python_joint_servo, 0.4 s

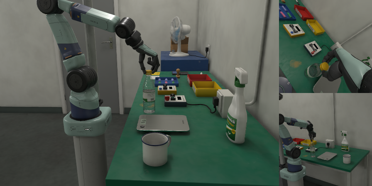R joints -79 -19 2 127 29 43 -47, 0 331 213, -1 -1 -100, -37 93 -1, 23, tips 9 27 123, 24 63 125, 6 66 125, -10 43 56, -22 42 51. Camera 1115 395 435, -95 -10 -29, -9 100 -3
arm.servo_j([-1.374, -0.334, 0.029, 2.223, 0.498, 0.754, -0.826])
arm.gripper.move(0.023)
arm.move_thumb(0.009, 0.027, 0.123)
arm.move_index(0.024, 0.063, 0.125)
arm.move_middle(0.006, 0.066, 0.125)
arm.move_ring(-0.010, 0.043, 0.056)
arm.move_little(-0.022, 0.042, 0.051)

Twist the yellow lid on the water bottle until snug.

arm.servo_j([-1.419, -0.327, -0.015, 2.218, 0.499, 0.764, -0.861])
arm.gripper.move(0.008)
arm.move_thumb(0.021, 0.051, 0.116)
arm.move_index(0.022, 0.055, 0.122)
arm.move_middle(0.006, 0.052, 0.120)
arm.move_ring(-0.011, 0.042, 0.056)
arm.move_little(-0.021, 0.041, 0.051)
